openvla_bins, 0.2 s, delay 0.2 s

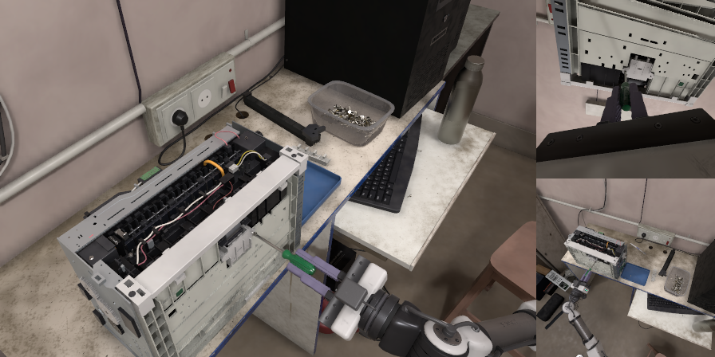R 48 130 691, -79 -45 41, -56 81 -19, 15. Camera 1521, -1 -71 -70

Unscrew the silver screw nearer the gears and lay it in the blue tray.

128 127 128 194 167 88 0
